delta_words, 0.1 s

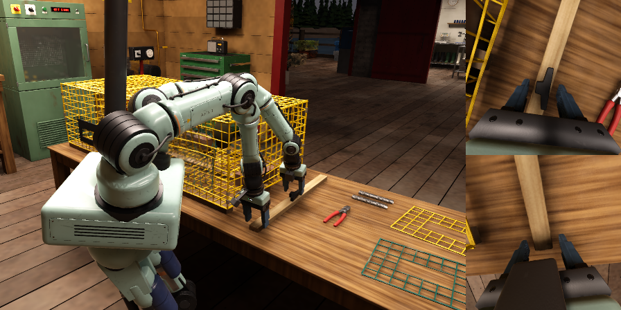R 97 645 1125, 13 98 17, 80 0 -60, 62. L 262 627 1351, 16 95 27, 87 0 -49, 55. Camera 1284, 1 34 94, 100 -2 0

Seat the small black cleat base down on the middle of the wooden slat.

R left 13 up 46 near 24 tipaway 0 L left 5 up 47 near 5 tipaway 0
